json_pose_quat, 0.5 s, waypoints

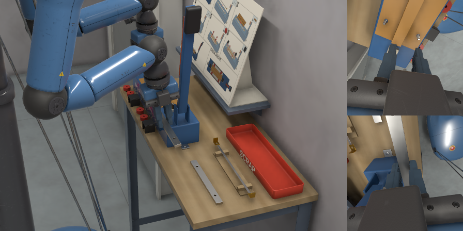R 304 -171 113, 14 -1 -99, -98 17 -14, 17. L 408 137 122, 0 1 -100, -100 -8 0, 30. Base. Camera -326 -1362 974, 41 74 -53, 88 -48 0
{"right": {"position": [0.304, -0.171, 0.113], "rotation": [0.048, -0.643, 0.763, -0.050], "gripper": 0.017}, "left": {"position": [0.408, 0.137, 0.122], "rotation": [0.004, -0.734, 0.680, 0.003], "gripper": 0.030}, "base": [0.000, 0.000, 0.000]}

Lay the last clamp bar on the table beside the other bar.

{"right": {"position": [0.299, -0.279, 0.071], "rotation": [0.042, -0.642, 0.764, -0.049], "gripper": 0.008}, "left": {"position": [0.412, 0.064, 0.117], "rotation": [0.000, -0.646, 0.764, -0.001]}}
